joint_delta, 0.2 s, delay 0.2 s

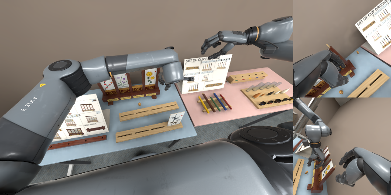R joints 35 115 -59 92 7 66 77, 499 -401 453, 24 43 -87, 44 75 49, 31, tips 17 23 124, 26 70 124, 6 70 124, -13 40 67. L joints 87 11 -75 80 -132 80 -97, 492 -211 271, 1 -3 -100, -99 11 -2, 27, tips 17 -25 124, 26 -69 124, 6 -69 125, -13 -40 66. Torso joints 759. Base. Head -12 55. Camera 121 -15 723, 56 -12 -82, -21 -98 0

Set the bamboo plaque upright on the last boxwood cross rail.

Rt500500500i500500500r500500500 L489396480506499582613501t500500500i500500500m500500500r500500500
